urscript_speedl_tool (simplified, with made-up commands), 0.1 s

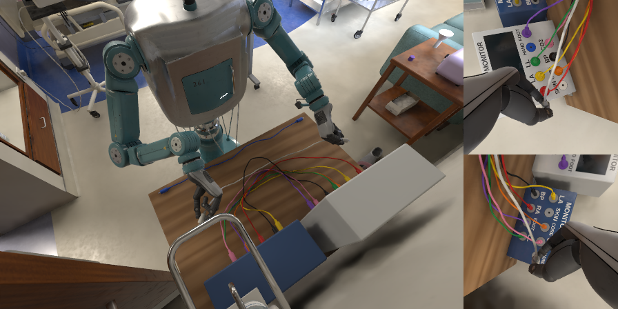R -103 635 163, -28 57 -77, 94 0 -33, 3, tips 15 33 124, 16 58 125, 7 44 63. L 362 628 424, 80 57 -18, 22 -1 98, 3, tips 16 -34 125, 16 -59 126, 7 -45 63. Base. Camera 1582, -3 86 51, 100 3 0

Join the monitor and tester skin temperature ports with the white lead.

right: speedl(in_tool([-0.004, 0.106, -0.029, -0.47, -0.01, -0.35]), a=5)
right: rq_move(254)
right: set_thumb([0.000, 0.000, 0.000])
right: set_index([0.000, 0.000, 0.000])
right: set_middle([0.000, 0.000, 0.000])
left: speedl(in_tool([-0.063, -0.014, 0.057, 0.61, 0.00, 0.39]), a=5)
left: rq_move(255)
left: set_thumb([-0.005, -0.017, -0.001])
left: set_index([0.005, 0.012, 0.001])
left: set_middle([0.000, 0.000, 0.000])
set_base([0.000, 0.000, 0.00])
